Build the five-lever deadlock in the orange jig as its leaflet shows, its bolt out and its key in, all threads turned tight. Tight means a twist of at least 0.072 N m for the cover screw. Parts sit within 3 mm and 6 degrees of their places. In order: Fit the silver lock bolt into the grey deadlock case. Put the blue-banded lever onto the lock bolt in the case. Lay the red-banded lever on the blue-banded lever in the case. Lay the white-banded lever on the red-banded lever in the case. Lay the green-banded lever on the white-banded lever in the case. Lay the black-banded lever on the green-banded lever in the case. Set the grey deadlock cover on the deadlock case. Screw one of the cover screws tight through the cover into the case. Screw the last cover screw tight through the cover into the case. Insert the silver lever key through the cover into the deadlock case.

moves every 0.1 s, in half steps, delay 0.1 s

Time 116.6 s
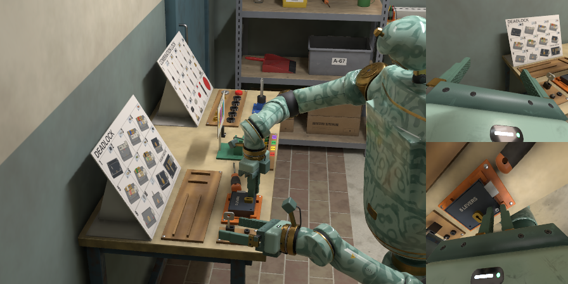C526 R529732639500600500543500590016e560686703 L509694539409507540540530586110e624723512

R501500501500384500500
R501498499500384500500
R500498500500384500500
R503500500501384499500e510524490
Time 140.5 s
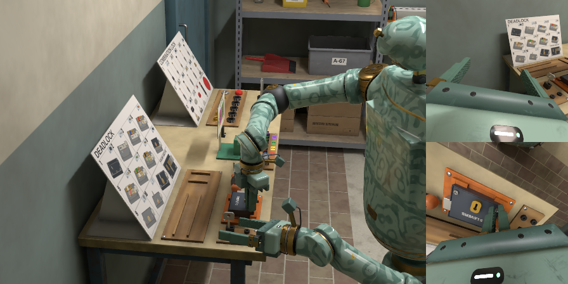C526 R526733618500600500541500409008e547674687 L509694539409507540540530586110e624723512

R502500504501616501500
R502500504501616501500e496486499
R502500504501608501500
R502500504501568501500
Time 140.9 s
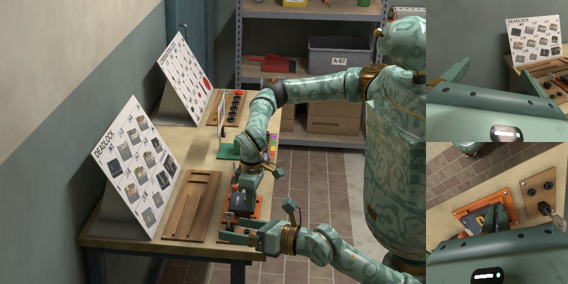C526 R526733618500600500457500410008e546670687 L509694539409507540540530586110e624723512

R500500503501526501500
hold
hold
R501500501500500500500
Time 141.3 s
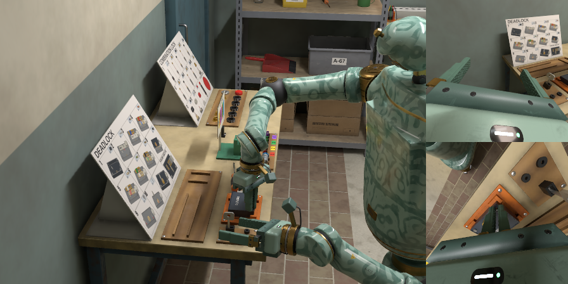C526 R526733618500600499431500428008e546668687 L509694539409507540540530586110e624723512

hold
hold
hold
R501500501500498500510
R501500501500498500508
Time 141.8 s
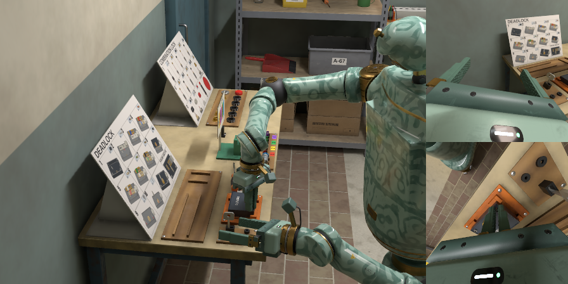C526 R526733618500600499430500428008e546668687 L509694539409507540540530586110e624723512

hold
R500500500
R500500500500496500500
R500500500503460500500
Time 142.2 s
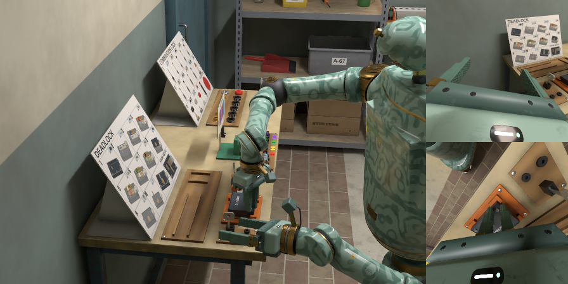C526 R526733618500600499431500428016e546669687 L509694539409507540540530586110e624723512

R501500501503414500500
R501500501501390499500
R501500501500384497500
R501498501500384500500
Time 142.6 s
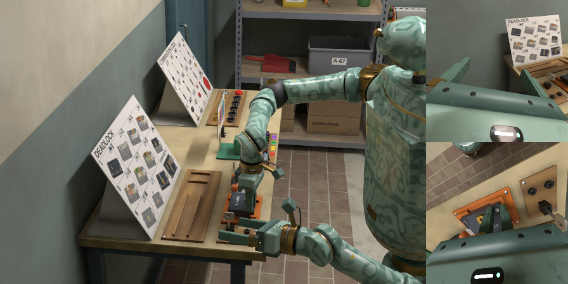C526 R526732618500600500476500403016e546670687 L509694539409507540540530586110e624723512

R503498500500384500500
R501498499501384499500e506524497
R500500500501384499500
R500500500501384499500
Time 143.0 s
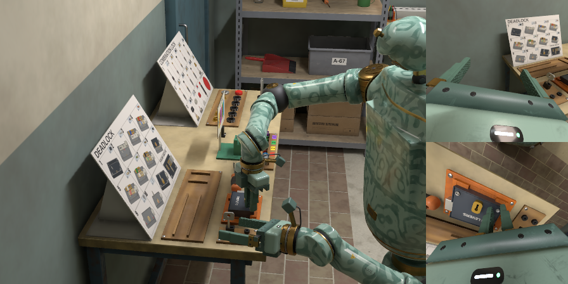C526 R526732618500600500558500419016e548675687 L509694539409507540540530586110e624723512

R500498500500384500500
R501498499499384499500
R500498500501384499500e508524497
R501500499501382499500
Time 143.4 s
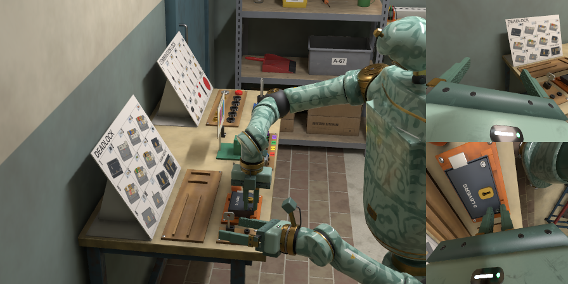C526 R526732618500600500600500491016e549679687 L509694539409507540540530586110e624723512

R501500499500384500500
R501500501500384500500
R501500501500384500500
R500498500500382500500e508524494
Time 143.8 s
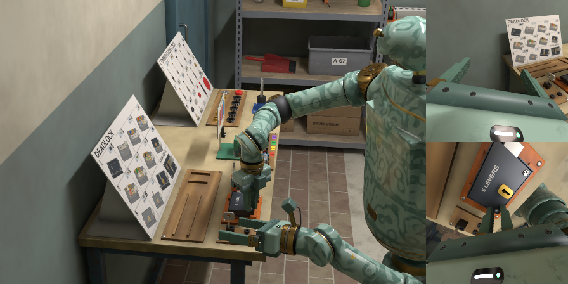C526 R526732618500600500571500570016e550683686 L509694539409507540540530586110e624723512

R501500499501384499500
R501500499501384499500
R500498500500382500500
R501498501499384499500e513526493
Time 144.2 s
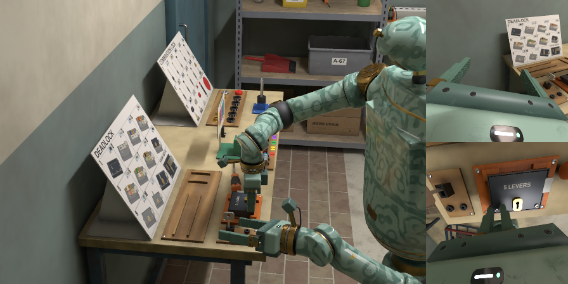C526 R526732618500600501492499600016e552688684 L509694539409507540540530586110e624723512

R501500499500384500500
R501500499500384500500
R500500500501384499500
R500500500501384499500e512524487
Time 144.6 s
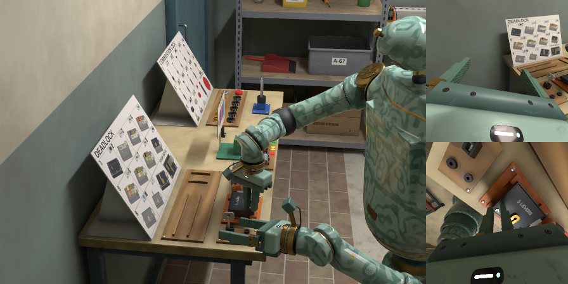C526 R526732618500600500419500559016e554693683 L509694539409507540540530586110e624723512

R501500499500386500500
R503498500500422500500
R501498501500468500484
hold
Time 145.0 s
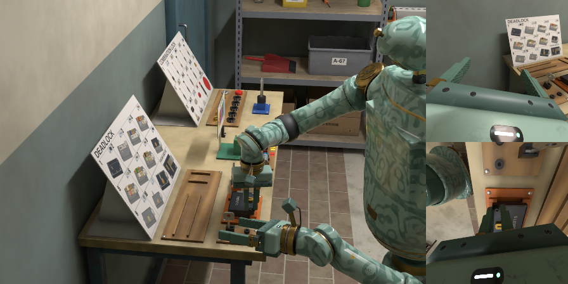C526 R526732618500600500401500487016e556697680 L509694539409507540540530586110e624723512

hold
R500500500
R500500500500504500500
R500500500500538500500
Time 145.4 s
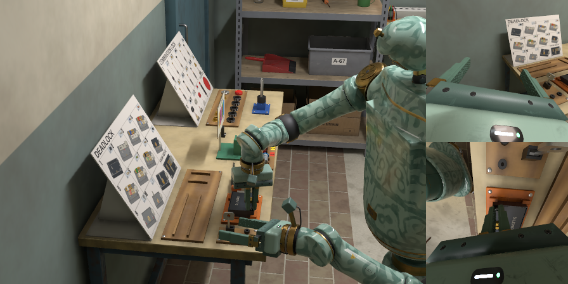C526 R526732618500600500401500485008e557697680 L509694539409507540540530586110e624723512

R500500500500584500500e492486509
R500500500500610500500
R500500500500616503500
R500500500500616503500e492480509
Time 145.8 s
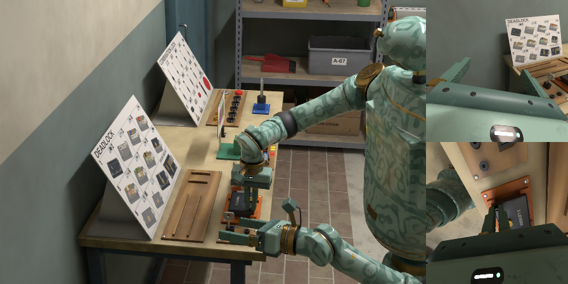C526 R526732618501600500407500536008e555694682 L509694539409507540540530586110e624723512

R501500501500616500500
R501500501500616500500
R501502501500616503500
R501502501500614503500e492484506
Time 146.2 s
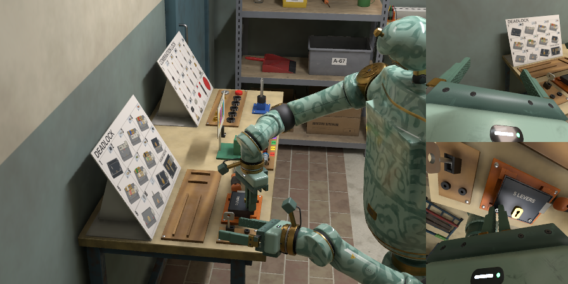C526 R526732618500600500467500595008e553689684 L509694539409507540540530586110e624723512

R501502501500616500500
R501502501500616500500
R500502503500614500500
R500502503500616500500e494484503
